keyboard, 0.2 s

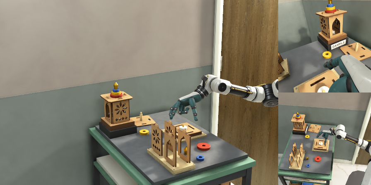R 192 644 1605, -21 75 -63, -95 0 31, 96, tips 15 -12 123, 23 102 126, 6 106 125, -10 40 66, -21 39 60. Base. Camera 748, -1 31 95, 100 2 0

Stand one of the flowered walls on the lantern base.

> a1 r3 x1 thumb 0 5 1 index 1 -3 0 middle 0 -3 0
